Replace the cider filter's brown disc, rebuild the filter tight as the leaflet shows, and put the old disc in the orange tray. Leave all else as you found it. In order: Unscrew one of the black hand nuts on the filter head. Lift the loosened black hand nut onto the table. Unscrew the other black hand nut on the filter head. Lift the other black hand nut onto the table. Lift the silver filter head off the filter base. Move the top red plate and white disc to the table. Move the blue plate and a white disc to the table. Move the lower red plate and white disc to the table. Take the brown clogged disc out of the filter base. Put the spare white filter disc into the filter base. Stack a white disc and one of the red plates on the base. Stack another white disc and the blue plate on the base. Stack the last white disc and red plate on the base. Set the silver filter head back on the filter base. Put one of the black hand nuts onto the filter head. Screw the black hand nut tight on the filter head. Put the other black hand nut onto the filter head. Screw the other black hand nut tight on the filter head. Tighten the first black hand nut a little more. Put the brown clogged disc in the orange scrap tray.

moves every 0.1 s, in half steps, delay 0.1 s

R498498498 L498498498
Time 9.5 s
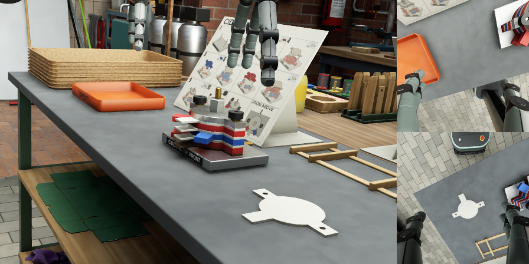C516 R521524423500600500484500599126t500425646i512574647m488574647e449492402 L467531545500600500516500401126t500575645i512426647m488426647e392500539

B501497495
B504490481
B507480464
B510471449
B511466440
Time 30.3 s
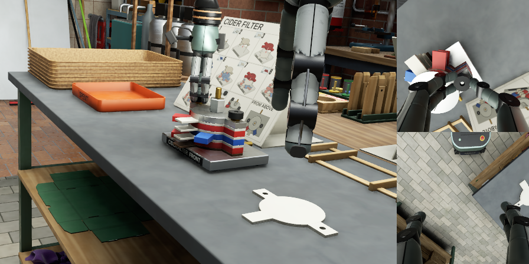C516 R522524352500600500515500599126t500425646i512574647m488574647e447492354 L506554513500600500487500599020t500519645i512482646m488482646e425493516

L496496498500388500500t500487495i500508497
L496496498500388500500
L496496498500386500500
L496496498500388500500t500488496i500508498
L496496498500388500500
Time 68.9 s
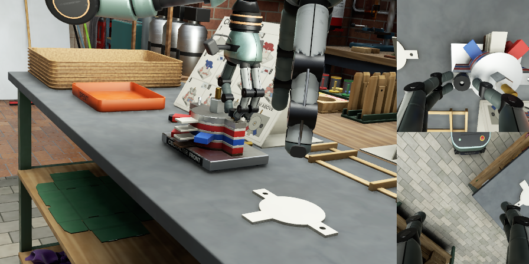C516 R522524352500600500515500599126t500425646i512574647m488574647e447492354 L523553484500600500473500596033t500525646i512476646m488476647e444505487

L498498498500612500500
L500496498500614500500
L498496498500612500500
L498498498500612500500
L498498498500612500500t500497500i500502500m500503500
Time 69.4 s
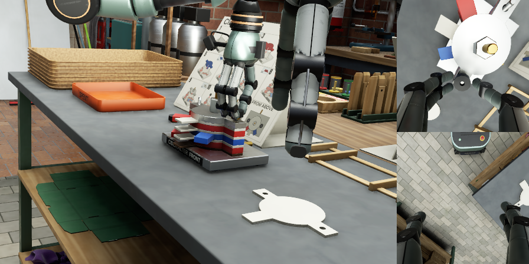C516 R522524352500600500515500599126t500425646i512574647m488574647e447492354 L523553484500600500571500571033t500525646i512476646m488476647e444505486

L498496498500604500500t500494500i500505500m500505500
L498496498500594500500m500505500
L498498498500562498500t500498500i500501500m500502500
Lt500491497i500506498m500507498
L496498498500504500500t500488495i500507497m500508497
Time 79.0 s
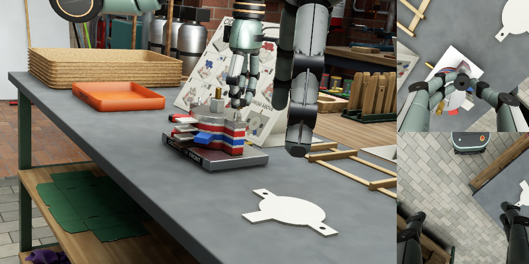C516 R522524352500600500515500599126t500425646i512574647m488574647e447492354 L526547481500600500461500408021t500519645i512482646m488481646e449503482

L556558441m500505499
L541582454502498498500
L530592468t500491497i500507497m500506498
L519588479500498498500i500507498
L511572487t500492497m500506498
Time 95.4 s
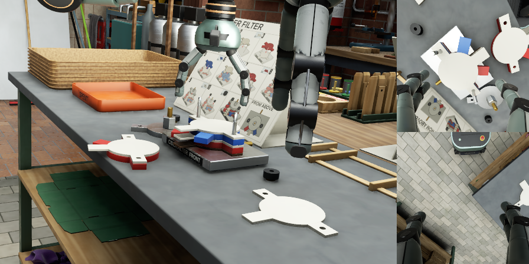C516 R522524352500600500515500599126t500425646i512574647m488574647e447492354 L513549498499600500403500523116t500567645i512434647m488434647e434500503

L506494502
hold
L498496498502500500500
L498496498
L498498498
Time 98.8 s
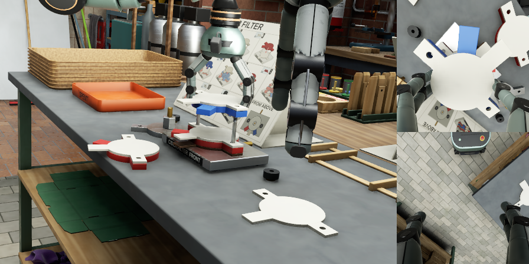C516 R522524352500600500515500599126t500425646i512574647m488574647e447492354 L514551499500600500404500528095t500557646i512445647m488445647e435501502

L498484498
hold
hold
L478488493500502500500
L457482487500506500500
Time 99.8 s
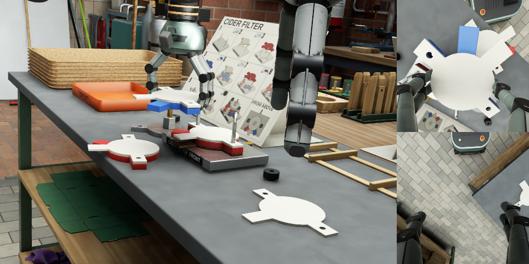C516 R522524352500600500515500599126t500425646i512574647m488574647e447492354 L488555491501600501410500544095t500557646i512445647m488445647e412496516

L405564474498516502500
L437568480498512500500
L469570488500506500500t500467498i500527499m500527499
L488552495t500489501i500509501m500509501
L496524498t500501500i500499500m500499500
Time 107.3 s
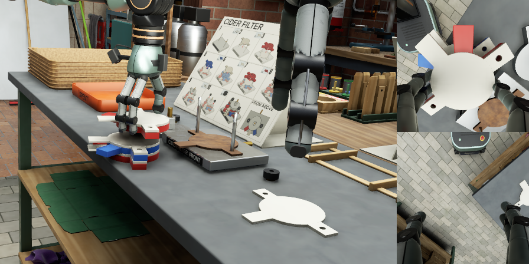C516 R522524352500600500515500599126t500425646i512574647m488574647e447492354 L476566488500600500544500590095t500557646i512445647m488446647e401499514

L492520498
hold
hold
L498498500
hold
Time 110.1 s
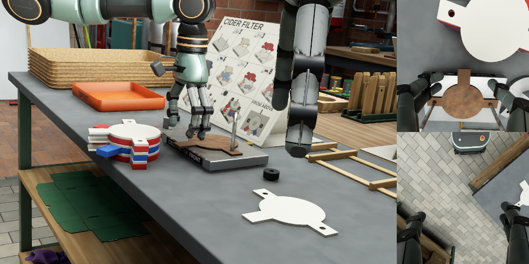C516 R522524352500600500515500599126t500425646i512574647m488574647e447492354 L499566489500600500449500586071t500550645i512465637m488460642e420508500

Lt500490494i500509493m500511488
Lt500490491i500503498m500510493
Lt500490488i500503500m500503498
Lt500489489i500502500m500503499
Lt500491493
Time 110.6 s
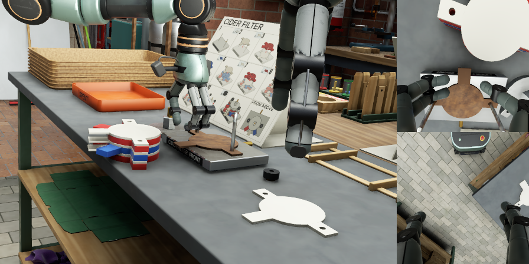C516 R522524352500600500515500599126t500425646i512574647m488574647e447492354 L499566489500600500449500586044t500533632i512473631m488472631e420508500

Lt500499502i500502499m500503499
Lt500498504i500507498m500508498
Lt500504502i500499500m500500501
Lt500499497i500498501m500498501
L498500498t500499496
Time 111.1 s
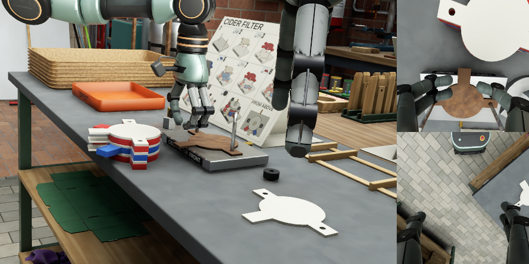C516 R522524352500600500515500599126t500425646i512574647m488574647e447492354 L499566489500600500449500586039t500531632i512475630m488475630e420508500

L498510498
L498520498t500497499i500500499m500500499
L498522498t500498500i500499500m500499500
L498524498
L498524500502500500500
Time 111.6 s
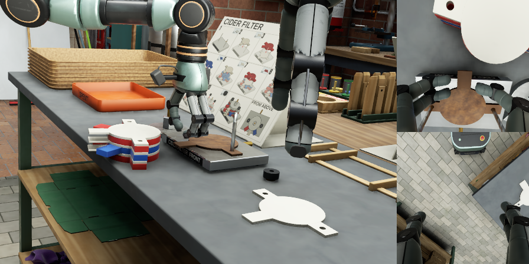C516 R522524352500600500515500599126t500425646i512574647m488574647e447492354 L499571489500600500449500586037t500528630i512473631m488473630e420509498

L498522500
L498516498
L498510498
hold
hold
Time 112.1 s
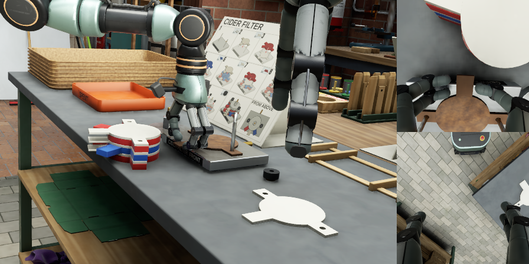C516 R522524352500600500515500599126t500425646i512574647m488574647e447492354 L500575489500600501449499586037t500527630i512473631m488473630e420511495

L496498500t500495500i500505500m500505500
hold
Li500505500m500505500
Lt500498500i500505500m500505500
Lt500498500i500505500m500505500
Lt500498500i500505500m500505500
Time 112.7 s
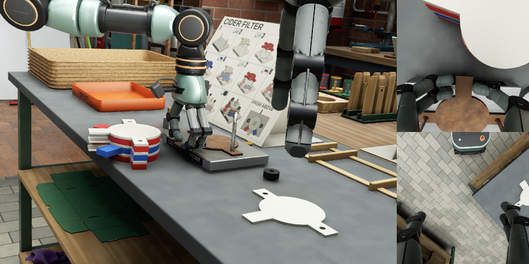C516 R522524352500600500515500599126t500425646i512574647m488574647e447492354 L499576489500600501449499586026t500523630i512480631m488480630e420510495

Lt500497500i500505500m500505500
Lt500501500i500501500m500501500
Lt500497498i500502499m500502499
hold
Lt500496498i500503499m500503499
L498496498t500496498
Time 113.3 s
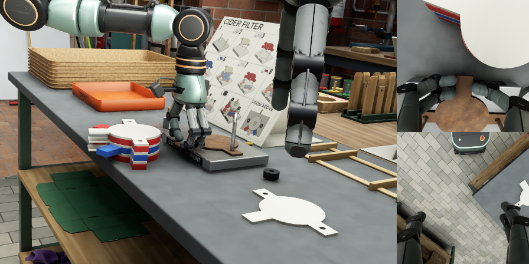C516 R522524352500600500515500599126t500425646i512574647m488574647e447492354 L499575489500600501449499586022t500522630i512483631m488483631e420510495

L498494498t500495498i500504499m500504499
Li500505498
Lt500494497m500505498
hold
Lt500492496i500506497m500506497
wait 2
L498486500t500491496i500507497m500507497
L498474498
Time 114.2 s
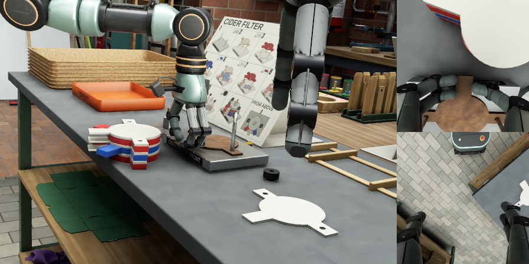C516 R522524352500600500515500599126t500425646i512574647m488574647e447492354 L499575489500600501449499586021t500522630i512483631m488483631e420510496

L498466498t500490495i500508496m500508496
L498464498
L498464500t500489494i500509496m500509496
L498462500
L498462498t500487493m500510495
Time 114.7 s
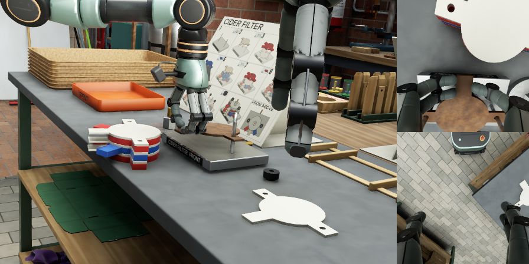C516 R522524352500600500515500599126t500425646i512574647m488574647e447492354 L499566489500600501449499586021t500522630i512483631m488483631e420508500

L498462498
L498464498i500510495
L498464498t500486492i500511495m500511495
L498462500
L498464500t500485491m500512494
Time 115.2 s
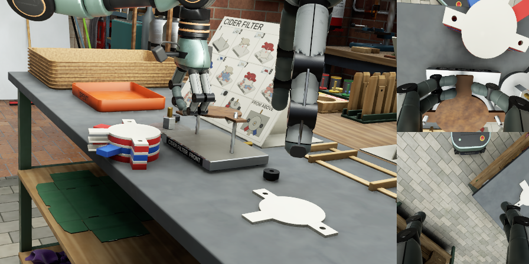C516 R522524352500600500515500599126t500425646i512574647m488574647e447492354 L500557489500600501449499586021t500522631i512483631m488483631e421505504

L498468500
L498474498t500484490i500512494
hold
L496494498
hold
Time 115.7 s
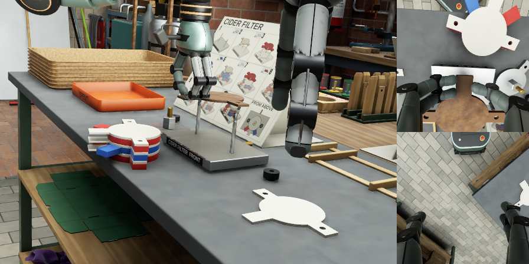C516 R522524352500600500515500599126t500425646i512574647m488574647e447492354 L500551489500600501449499586021t500521631i512483631m488483631e422503506

hold
L495492482
L493488457
L489490425502500500500
L484496399504500500500
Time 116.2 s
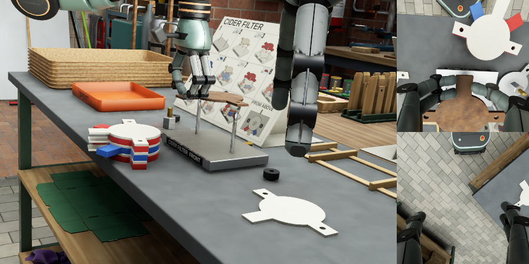C516 R522524352500600500515500599126t500425646i512574647m488574647e447492354 L498550480500600501449499586021t500521631i512483631m488483631e423508498

L483504385504500500500
L483516387504500500500
L484544399
L485572415
L487588425
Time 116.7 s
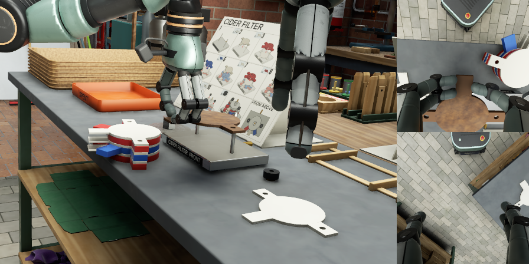C516 R522524352500600500515500599126t500425646i512574647m488574647e447492354 L495559452499600503449497586021t500521630i512483631m488483631e419520463

L488590435
L493580459
L497568484t500488493i500509496m500510495
L498548498t500496498i500503499m500503499
L498524502t500501500i500499500m500499500
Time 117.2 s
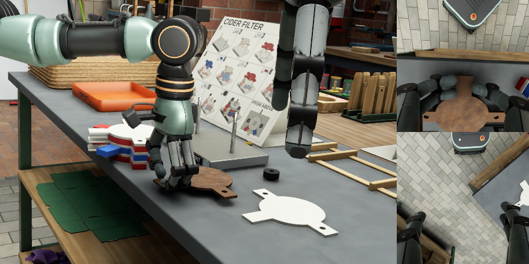C516 R522524352500600500515500599126t500425646i512574647m488574647e447492354 L493580442499600503449496586021t500522631i512483631m488483631e415521453

L498508502t500502500i500498500m500498500
Lt500504500i500496500m500496500
Lt500506500i500493500m500493500
Li500492500m500492500
Lt500503499
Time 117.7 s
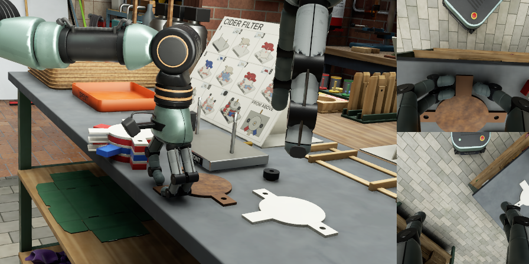C516 R522524352500600500515500599126t500425646i512574647m488574647e447492354 L493581443499600503449497586033t500527630i512477631m488477631e415521453

hold
hold
hold
L510482493
L527466482t500499500
L558468466
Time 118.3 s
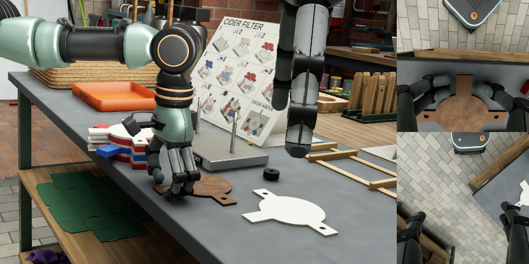C516 R522524352500600500515500599126t500425646i512574647m488574647e447492354 L495579442500600503449497586037t500528629i512474631m488474631e418520451

L585478449498500500500
L602480440496500500500
L600480440496500500500
L587482447
L571484458498500498500
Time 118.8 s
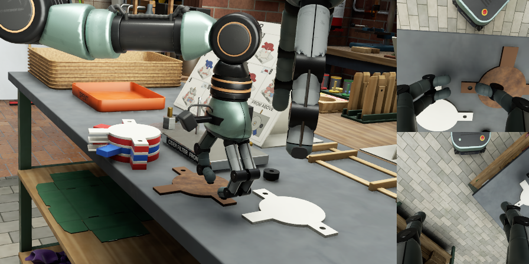C516 R522524352500600500515500599126t500425646i512574647m488574647e447492354 L520573428499600501449498586037t500527629i512474631m488474631e444509442

L544488473
L525490484
L508496493498500498500
hold
L496498502
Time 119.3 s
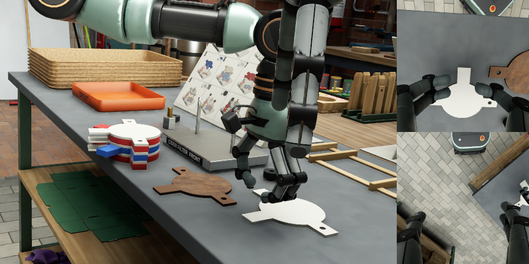C516 R522524352500600500515500599126t500425646i512574647m488574647e447492354 L529572422500600500449500586037t500527629i512474631m488474631e452504440

hold
L498502500
L498518500
L498536500
L496538500
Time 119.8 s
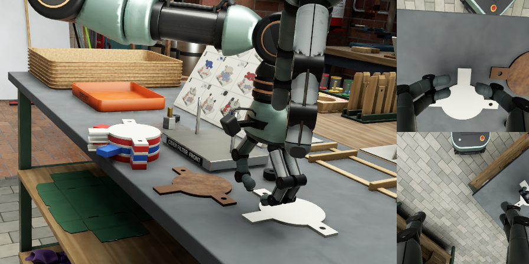C516 R522524352500600500515500599126t500425646i512574647m488574647e447492354 L529575422500600500449500586037t500527629i512474631m488474631e452503441

L498530500
L498520500
L498510500
L496504500
hold
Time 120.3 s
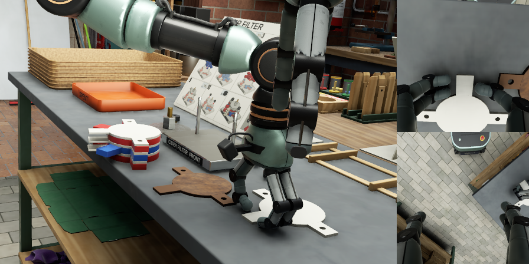C516 R522524352500600500515500599126t500425646i512574647m488574647e447492354 L529581422500600500449500586037t500527629i512474631m488474631e454502441

hold
Lt500496500i500505499m500505499
Lt500495500m500506499
Li500505500
Lt500497500i500505500m500505500
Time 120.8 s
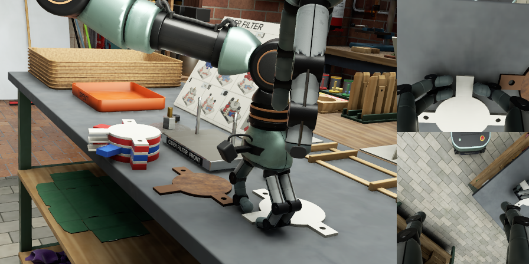C516 R522524352500600500515500599126t500425646i512574647m488574647e447492354 L529582422500600500449500586028t500523629i512478630m488478630e454502441

Li500505500m500505500
Lt500498500i500505500m500505500
Lt500502500i500505500m500502500
Lt500498499i500502499m500502499
Lt500497498
L498494502t500495498i500502499m500503499
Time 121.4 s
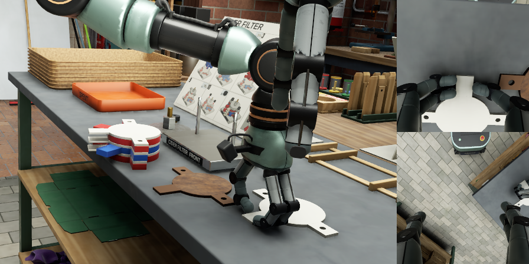C516 R522524352500600500515500599126t500425646i512574647m488574647e447492354 L529582422500600500449500586022t500523629i512483631m488483630e454502441

L498492500
L498494500
Lt500495498i500504498m500504498
Lt500494498m500505498
hold
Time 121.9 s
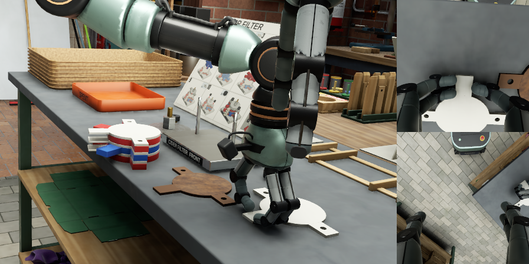C516 R522524352500600500515500599126t500425646i512574647m488574647e447492354 L529581422500600500449500586022t500522629i512483631m488483631e454503441

hold
Lt500493497i500506498m500506498
L498496500t500492496m500507497
L498486502
L496470506t500491496i500507497m500508497
L484452525
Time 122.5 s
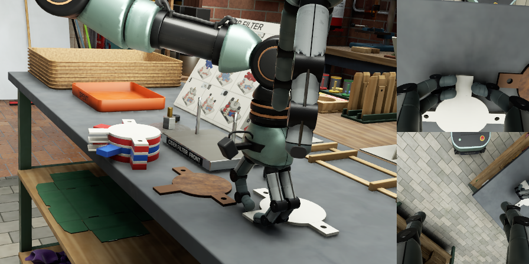C516 R522524352500600500515500599126t500425646i512574647m488574647e447492354 L529579422500600500449500586021t500522630i512483631m488483631e452504441

L475436549t500490495i500508497m500509496
L468426566
L465420576t500488494i500508496
L465420580
L465422582t500487493i500509495m500510495
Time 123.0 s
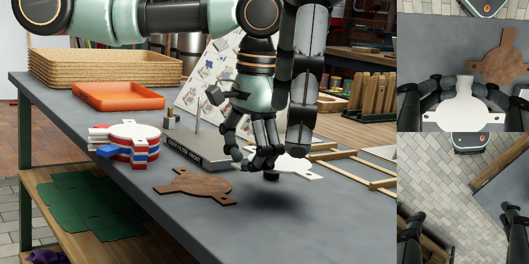C516 R522524352500600500515500599126t500425646i512574647m488574647e447492354 L522560438501600500449500586021t500522630i512483631m488483631e442512452

L460442588
L456466597
L451484607t500486492i500511495m500511495
L451496607
L451500607t500485491i500511494m500512494
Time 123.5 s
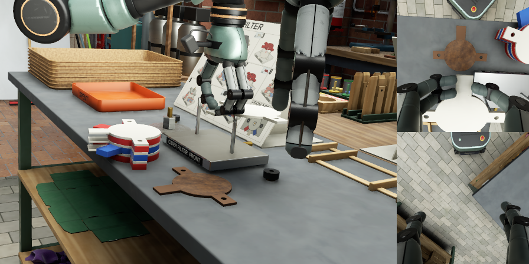C516 R522524352500600500515500599126t500425646i512574647m488574647e447492354 L511550464500600500449500586021t500521631i512483631m488483631e433513479

L451500605
L460498588
L468500568
L479504541
L489506517
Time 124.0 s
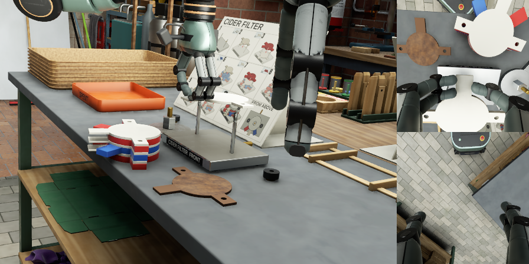C516 R522524352500600500515500599126t500425646i512574647m488574647e447492354 L500551488500600500449500586021t500521631i512483631m488483631e423503505

L496504506
hold
hold
hold
L496504498504500500500
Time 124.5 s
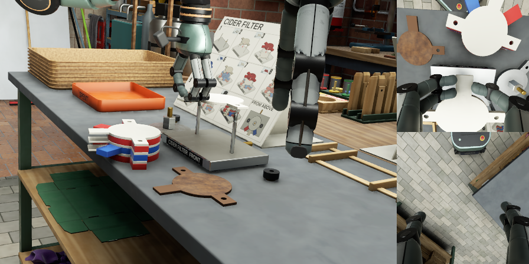C516 R522524352500600500515500599126t500425646i512574647m488574647e447492354 L500552489500600500449500586021t500521631i512483631m488483631e422503506

L496510498506500500500
L496512498
L498510498
L498510498
L498508498
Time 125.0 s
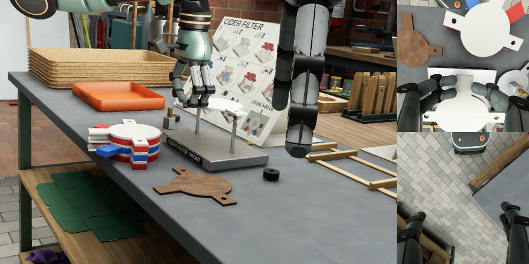C516 R522524352500600500515500599126t500425646i512574647m488574647e447492354 L499555489500600502449498586021t500521631i512483631m488483631e422505503

L496504500t500484490i500512494
hold
L498498498
hold
L498500498
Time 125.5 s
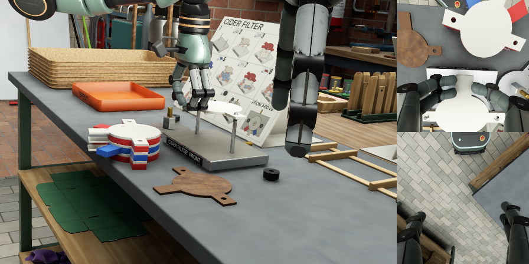C516 R522524352500600500515500599126t500425646i512574647m488574647e447492354 L499556489500600502449498586021t500521630i512483631m488483631e422506503

L498512500
L498526500
L496534498
L496536498
L498536498
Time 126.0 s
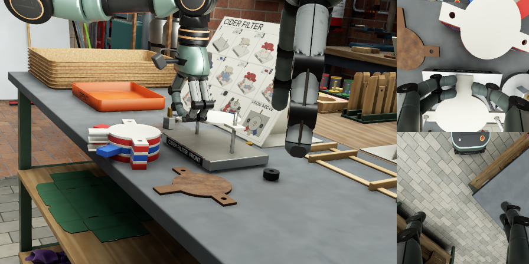C516 R522524352500600500515500599126t500425646i512574647m488574647e447492354 L499564489499600502449498586021t500521630i512483631m488483631e421508500

L498536498
L498538498
L498536500t500488493i500509496m500510495
L498526500t500496498i500503499m500503499
L498516498t500501500i500499500m500499500
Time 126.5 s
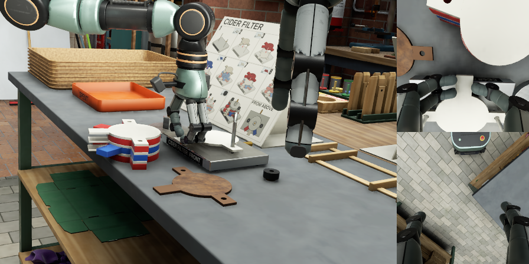C516 R522524352500600500515500599126t500425646i512574647m488574647e447492354 L499574489499600502449498586021t500522631i512483631m488483631e420511495

Lt500502500i500498500m500498500
Lt500504500i500496500m500496500
Lt500506500i500493500m500492500
Li500492500m500492500
Lt500503499
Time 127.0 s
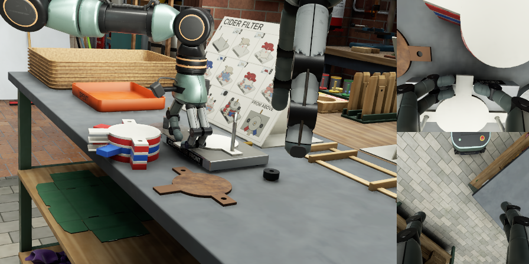C516 R522524352500600500515500599126t500425646i512574647m488574647e447492354 L499575489500600502449498586033t500527630i512477631m488477631e420511495

hold
Lm500499499
L496494500
L492478499500504500500
L486460499500514500500t500503500i500496499m500496500
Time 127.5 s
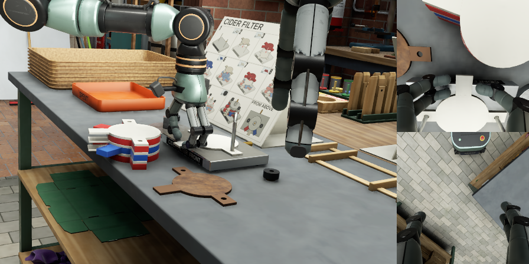C516 R522524352500600500515500599126t500425646i512574647m488574647e447492354 L499573489500600502450498587037t500528629i512474631m488474630e420510496

L466444498498538500500t500507505i500488508m500488509
L444438496496562500500t500512512i500485514m500485515
L426454495496582500500t500521515i500481513m500481513
L416476493498594502500t500528510i500476507m500475507
L426488493498584502500t500525505i500477503m500477503
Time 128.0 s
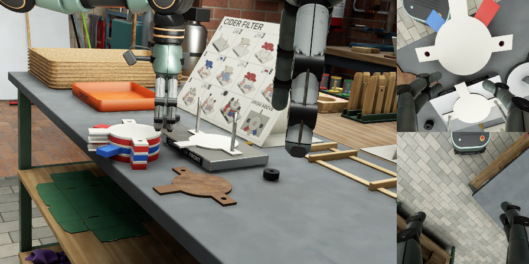C516 R522524352500600500515500599126t500425646i512574647m488574647e447492354 L483562488501600501510499600084t500551645i512450646m488450646e407500512

L444492494498566502500
L464494496500544500500
L476496496500526500500t500502499
hold
hold
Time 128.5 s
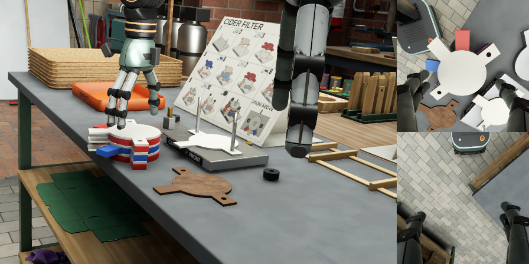C516 R522524352500600500515500599126t500425646i512574647m488574647e447492354 L475561487500600500546500589115t500567646i512434647m488434647e402492520

hold
L498498500500500500500
L498500498
L496516498
L496532498t500494500i500504500m500503500
L498536498t500487500i500512500m500511500
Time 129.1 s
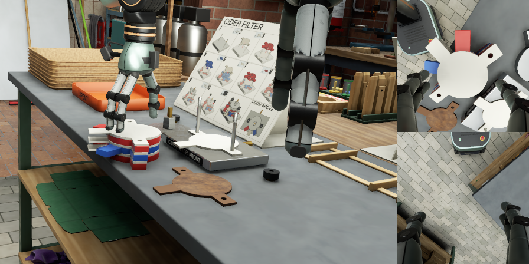C516 R522524352500600500515500599126t500425646i512574647m488574647e447492354 L474565487500600500546500589114t500566645i512435647m488435647e401496517

L498530498t500488500i500512500m500511500
L498518498t500492500i500512500m500511500
L498510498t500499502i500504501m500502501
Lt500481503i500515502m500513502
Lt500463499i500527500m500525500
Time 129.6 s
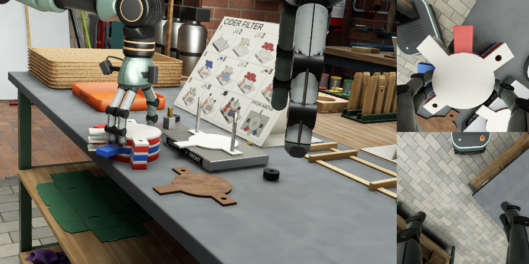C516 R522524352500600500515500599126t500425646i512574647m488574647e447492354 L475569487500600500546500589097t500559646i512444647m488444647e400500512

Lt500459496i500532499m500529499
L496502500t500457494i500535497m500533497
Lt500457493i500536497
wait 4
L498488500
L506472502
